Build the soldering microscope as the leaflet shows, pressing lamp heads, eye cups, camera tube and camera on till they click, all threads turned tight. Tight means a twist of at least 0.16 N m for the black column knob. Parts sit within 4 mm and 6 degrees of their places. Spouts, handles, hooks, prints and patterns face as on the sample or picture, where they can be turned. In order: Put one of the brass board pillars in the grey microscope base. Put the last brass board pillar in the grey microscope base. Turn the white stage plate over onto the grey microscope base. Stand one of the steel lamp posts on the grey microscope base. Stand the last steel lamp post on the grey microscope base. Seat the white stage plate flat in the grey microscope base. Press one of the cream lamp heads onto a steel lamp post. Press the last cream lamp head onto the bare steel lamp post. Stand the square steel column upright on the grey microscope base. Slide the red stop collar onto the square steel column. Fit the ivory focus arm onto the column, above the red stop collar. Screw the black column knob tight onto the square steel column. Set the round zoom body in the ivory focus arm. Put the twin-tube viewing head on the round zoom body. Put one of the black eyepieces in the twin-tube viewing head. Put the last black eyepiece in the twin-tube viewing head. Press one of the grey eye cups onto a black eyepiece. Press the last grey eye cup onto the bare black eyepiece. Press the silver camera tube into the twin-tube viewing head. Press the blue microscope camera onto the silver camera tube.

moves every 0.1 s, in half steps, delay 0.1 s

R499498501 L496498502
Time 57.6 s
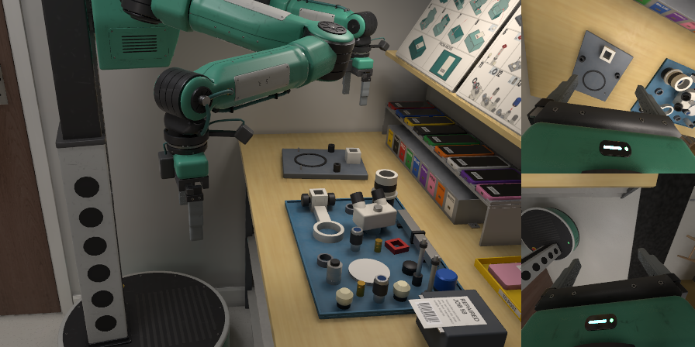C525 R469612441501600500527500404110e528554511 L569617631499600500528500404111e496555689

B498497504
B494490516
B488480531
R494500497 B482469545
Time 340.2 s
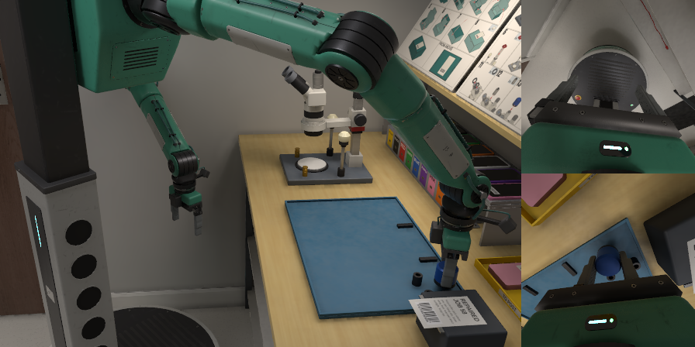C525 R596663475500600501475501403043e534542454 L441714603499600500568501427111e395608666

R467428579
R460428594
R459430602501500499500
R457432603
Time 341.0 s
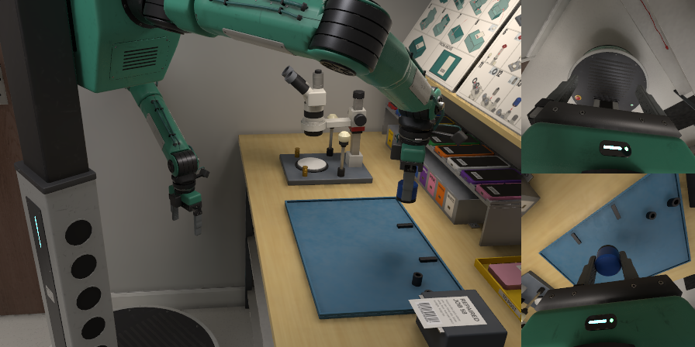C525 R580633516502600501474502403043e530535448 L441714603499600500568501427111e395608666

R458436606500500497500e532500536
R456436604
R458432606
R457436603
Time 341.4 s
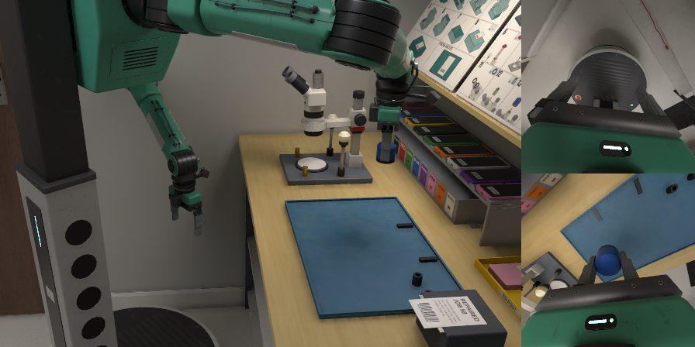C525 R572620539503600501474502403043e535535455 L441714603499600500568501427111e395608666

R456436604
R456438604501502499500e542494572
R458436606e542488581
R456436604
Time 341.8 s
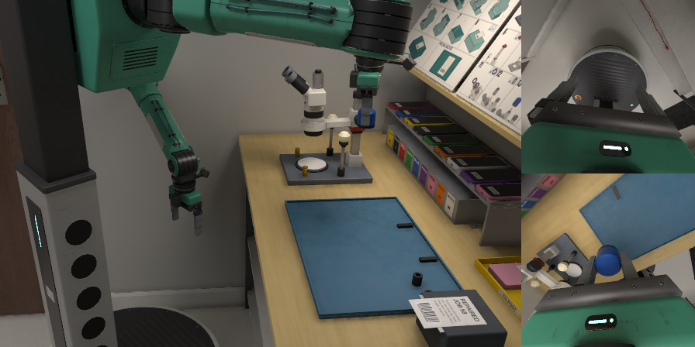C525 R563606561504600501473502404043e544535468 L441714603499600500568501427111e396608666

R456438604
R455440606501500499500
R456440607e530482605
R456442607500500497500e523478610
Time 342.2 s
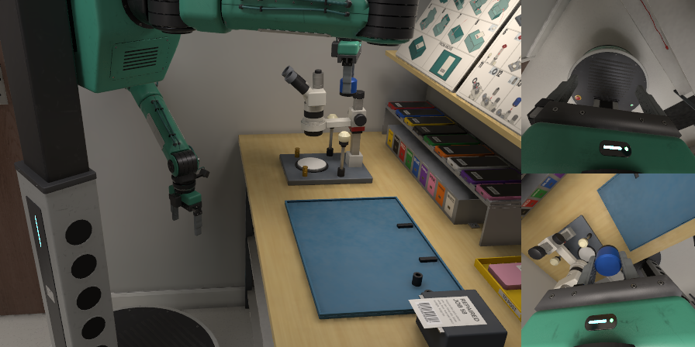C525 R554593585504600501473503404043e551533488 L441714603499600500568501427111e396608666

R455444609e516478614
R455450609e507476617
R456456607
R459468602
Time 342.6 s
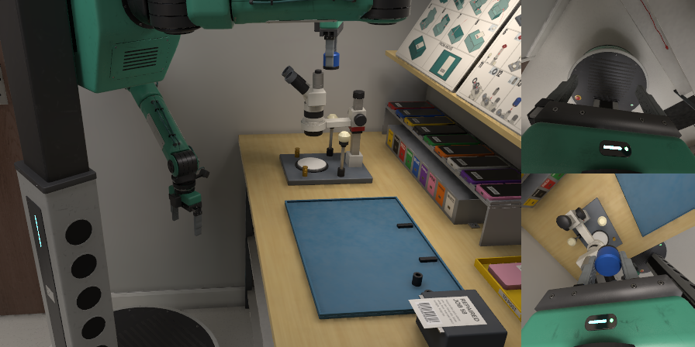C525 R545582608505600501473502404043e555527513 L441714603499600500568501427111e396608666

R467492579501502499500
R477518553
R491536524
R497540506
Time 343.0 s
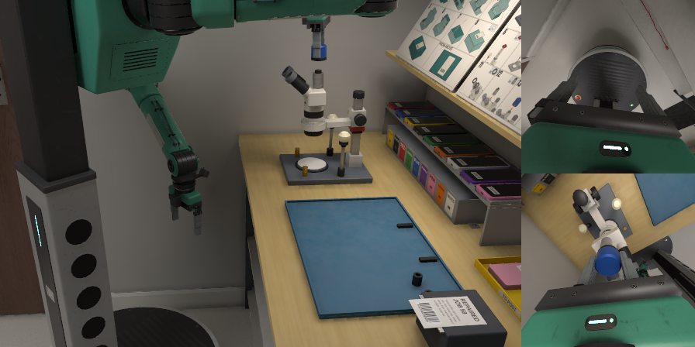C525 R539583624506600501472502404043e554527531 L441714603499600500568501427111e395609666

R499526499
hold
hold
hold
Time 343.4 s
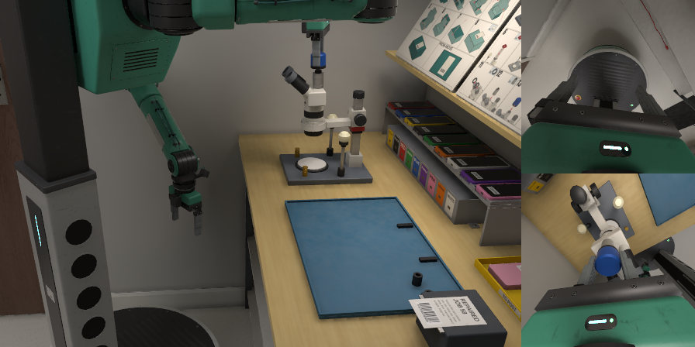C525 R539588624506600501472503404043e554530532 L441714603499600500568501427111e395609666

R497498500
R499504501
R499508501
R499508501
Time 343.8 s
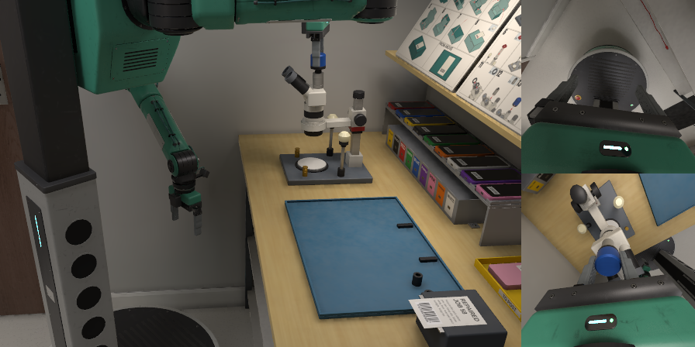C525 R539588625506600501472503404043e554530532 L441714603499600500568501427111e395609666

R497508500
R499508499
hold
hold
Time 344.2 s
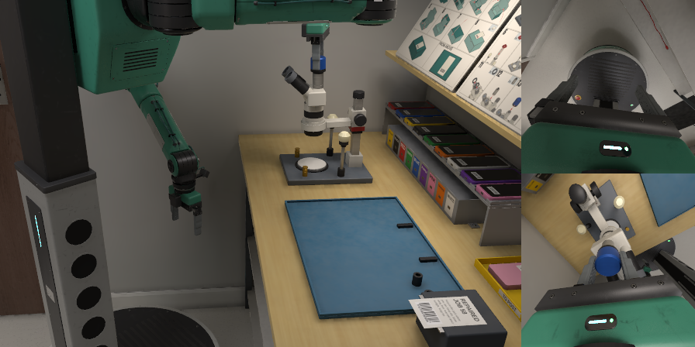C525 R539590625506600501472503404043e554531533 L441714603499600500568501427111e395609666

hold
R496498499
R496502499
R497508500
R497510500
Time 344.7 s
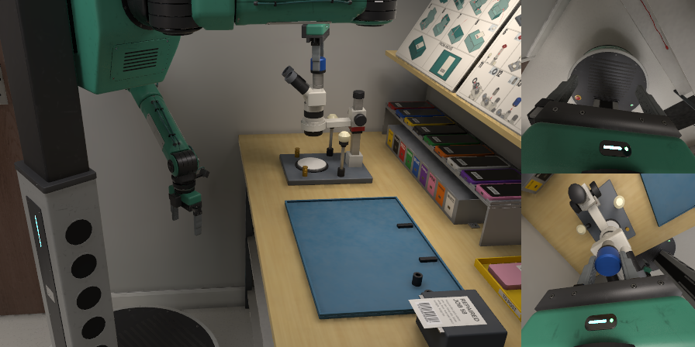C525 R539591625506600501472503404043e554532532 L441714603499600500568501427111e395609666

R499512499e499498507
R499516499e499504504
R501520499e499510507
R501526499
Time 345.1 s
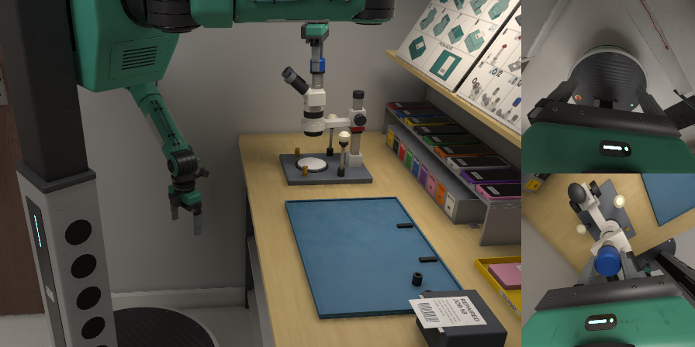C525 R539592625506600502472503404043e554531533 L441714603500600500568501427111e396608666

R501530499
R503534497
R504536498
R504542498
